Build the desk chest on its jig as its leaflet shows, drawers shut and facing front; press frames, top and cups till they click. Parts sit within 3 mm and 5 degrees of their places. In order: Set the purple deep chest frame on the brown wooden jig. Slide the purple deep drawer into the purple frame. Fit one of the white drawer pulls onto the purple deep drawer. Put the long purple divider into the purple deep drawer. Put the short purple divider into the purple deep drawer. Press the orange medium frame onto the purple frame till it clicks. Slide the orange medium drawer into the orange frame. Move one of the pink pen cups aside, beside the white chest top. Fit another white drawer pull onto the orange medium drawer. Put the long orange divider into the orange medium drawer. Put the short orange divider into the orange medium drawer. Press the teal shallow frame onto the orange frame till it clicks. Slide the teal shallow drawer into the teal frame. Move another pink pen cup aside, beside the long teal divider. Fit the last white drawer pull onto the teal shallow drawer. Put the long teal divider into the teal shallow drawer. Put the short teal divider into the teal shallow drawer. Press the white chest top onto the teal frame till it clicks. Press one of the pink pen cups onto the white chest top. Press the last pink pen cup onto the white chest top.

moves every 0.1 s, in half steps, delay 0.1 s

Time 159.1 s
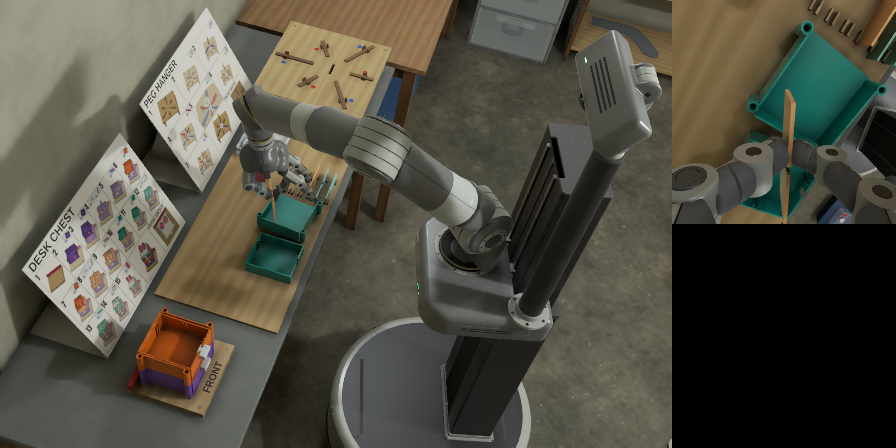C551 R490870568514599504596486523000t500493673i530595676m500512677r470595676e543758502

R458482409499470502500
R458482409498472499500
R458482409498472499500
R458482409497470501500
R460482409497470501500
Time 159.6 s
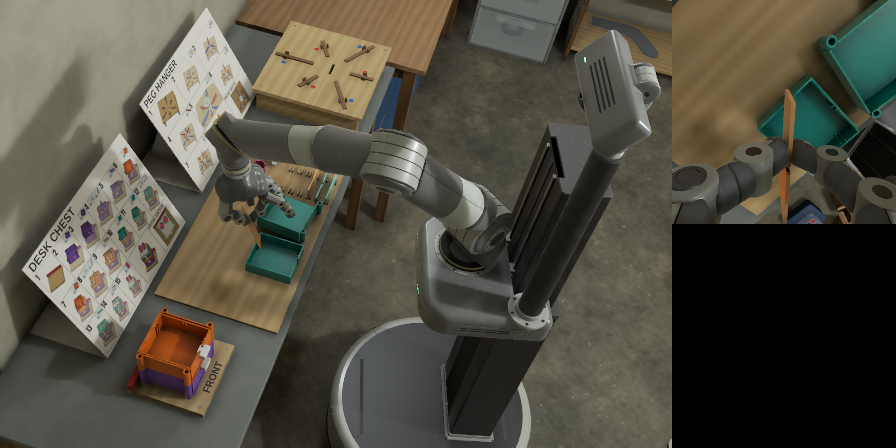C551 R478864542511599507585487550000t500493673i530595676m500512677r470595676e549756493

R460482409499472502500
R458482409499472502500
R458482409500472500500
R458482410498472499500
R458482410497470501500t500527483i500499500m500452466
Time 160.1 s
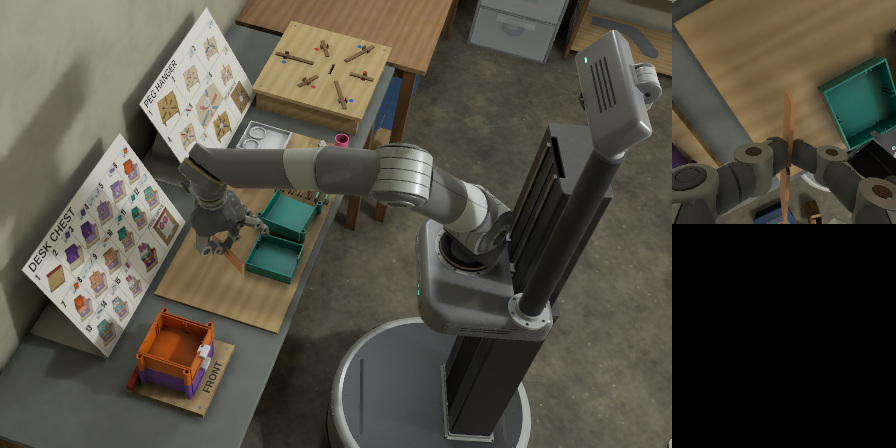C551 R466859517509599510568487572000t500493673i530595676m500512677r470595676e551758486

R460482409497470501500
R460482409497470501500
R458482409497472501500
R458484410499472502500
R458486409499470502500
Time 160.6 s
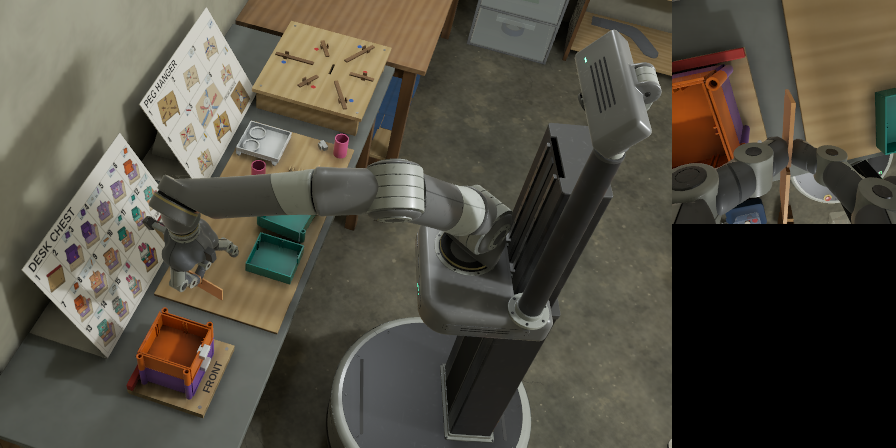C551 R455854491505599511545488588000t500493673i530594676m500512677r470595676e547764481

R464494417497474501500
R469502432497478501500
R478514453497484501500
R488526476498492499500
R495534492
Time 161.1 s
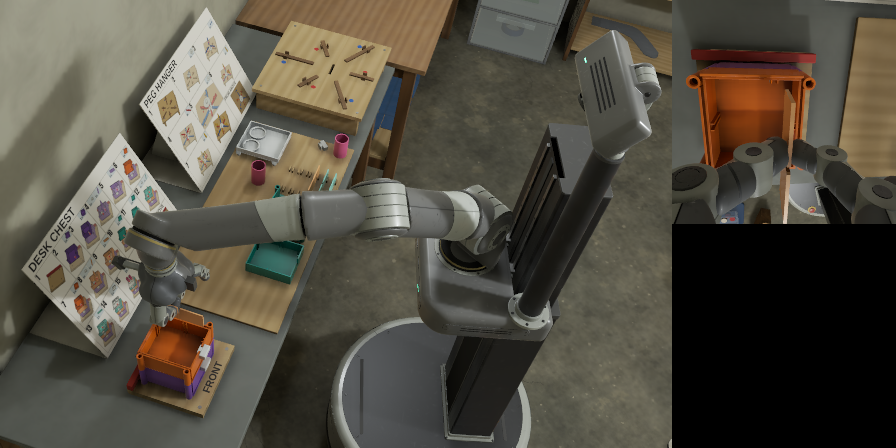C551 R447857474504599511528488595000t500493673i530594676m500512677r470595676e542772478

R498536499499500502500
R502526501
R502510501
hold
hold
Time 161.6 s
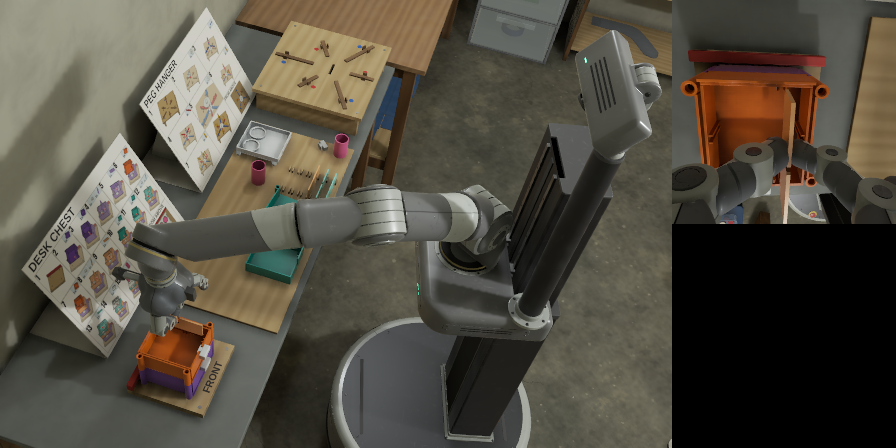C551 R447862474503599511528489595000t500493673i530594676m500512677r470595676e541773477

R500500500
R500502500
R501506498
R501510496498500499500
R501512496
R501510498
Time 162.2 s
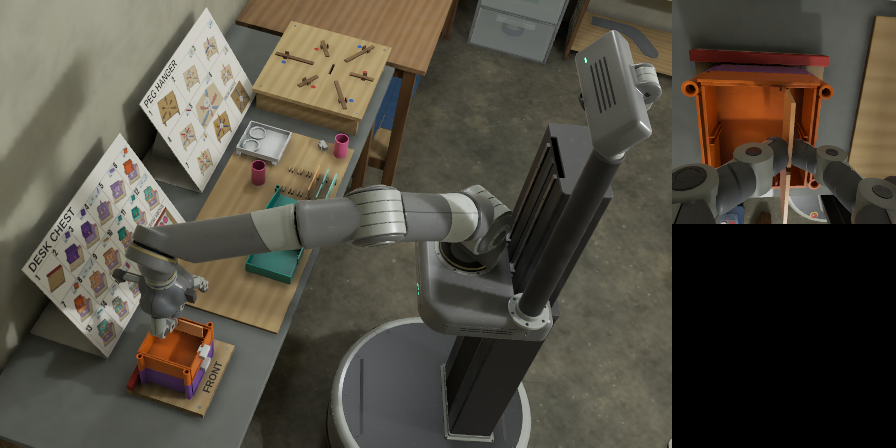C551 R447864474503599510528490595000t500493673i530594676m500512677r470595676e541774477

R502510501
R502510501
R500510500
R500508500
R500508500
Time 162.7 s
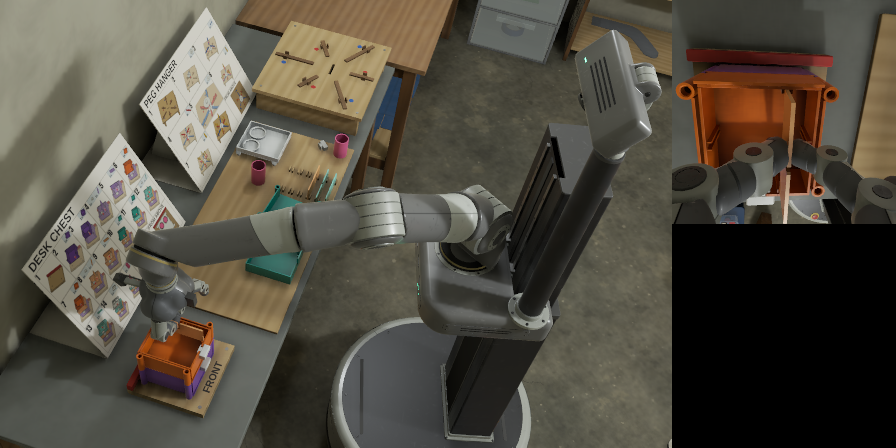C551 R447867474503599510528489595000t500493673i530594676m500512677r470595676e541775477

R500510500
R500510500
R500510500t500526484m500451465
R500510500
R500510500
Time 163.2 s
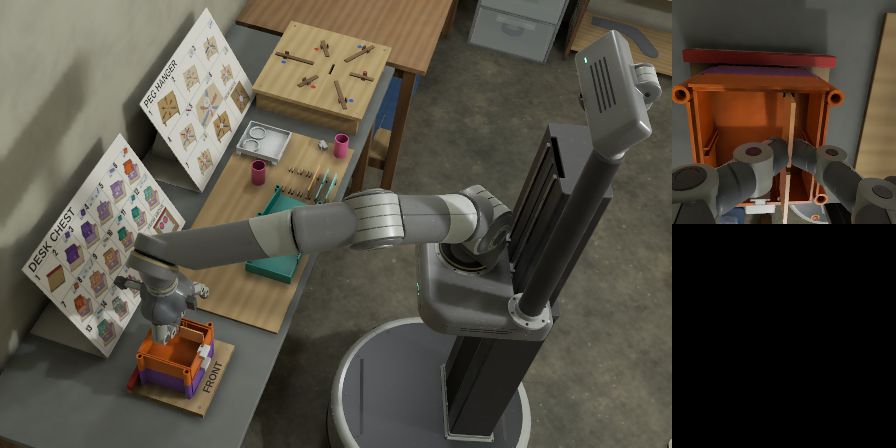C551 R447870474503599510528490595000t500493673i530594676m500512677r470595676e540776476

R500510500
R500510500
R500510500
R500508500
R500508500
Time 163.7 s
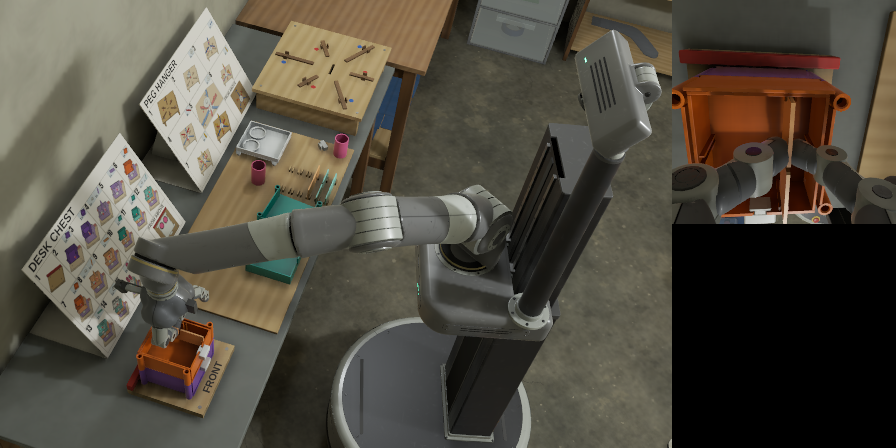C551 R447873473503599510528489595000t500493674i530594676m500512677r470595676e540777476

R502510501
R502510501
R500506500
hold
hold
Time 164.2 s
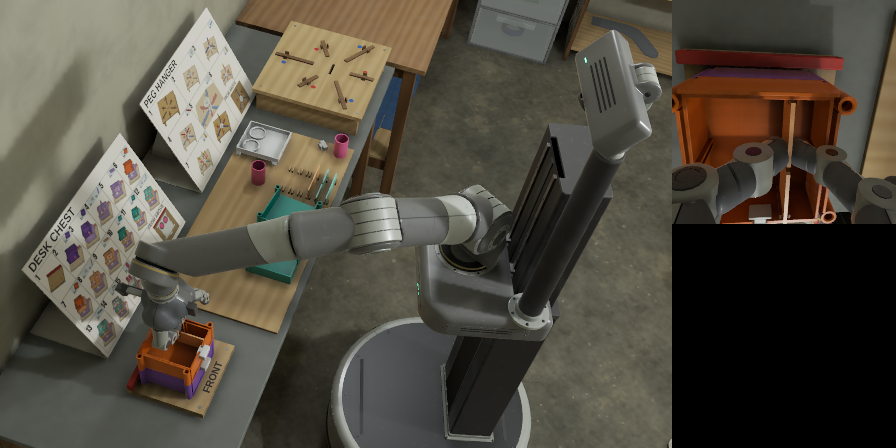C551 R447874473503599510528489595000t500493674i530594676m500512677r470595676e539777475

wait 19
Rm500451464
hold
hold
hold
hold
hold
hold
hold
hold
hold
hold
hold
hold
hold
hold
Rt500520489m500460475
R499498497t500507497m500485494
R499496497t500499500m500501500
R499492497t500498500m500502500
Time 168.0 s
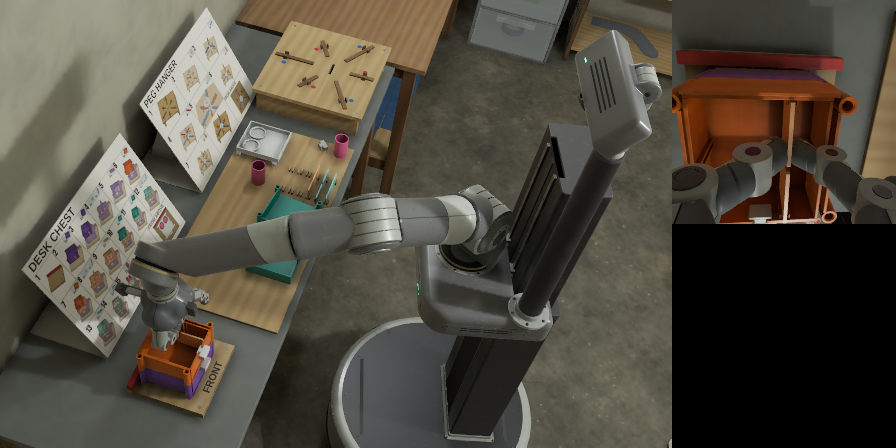C551 R447874473503599510528489595000t500492674i530594676m500513678r470595676e539778475

R500478496t500497499m500502499
R500464496t500496499m500502499
R500456500t500491501i500515492m500505500r500514492
R505456508501504498500t500491502i500517491m500506501r500517491
R514458529501510498500t500492502i500517490m500502501r500517490
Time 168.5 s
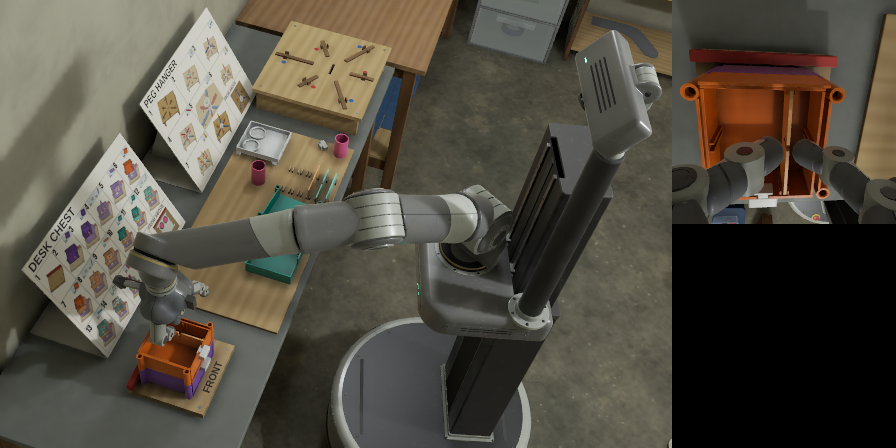C551 R448865473504599510529489595012t500484674i530605671m500519677r470605671e541774477

R526462553500516500500i500516489r500514490
R540474578500524500500i500514490r500513490
R550488597501532498500
R553502607501536498500i500504496r500506496
R554510609503536499500i500502498r500503498
